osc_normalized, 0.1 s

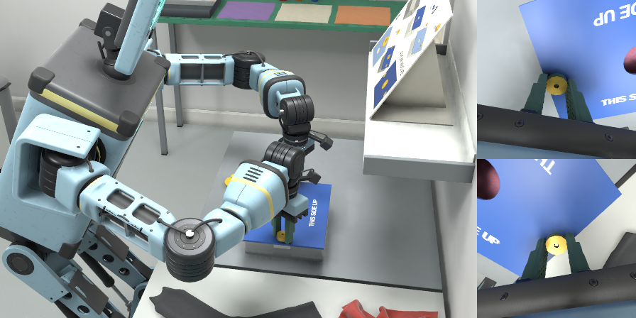R 523 -138 91, 0 0 -100, 78 -62 0, 27. L 536 94 93, -1 1 -100, -53 -85 0, 27. Base. Camera 597 -1306 1041, -13 84 -53, 99 13 -2

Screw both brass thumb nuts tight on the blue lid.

[0.000, 0.000, 0.000, 0.000, 0.000, 0.000, 0.61, 0.000, 0.002, -0.001, 0.000, 0.000, -0.005, 0.21, 0.000, 0.000, 0.000]
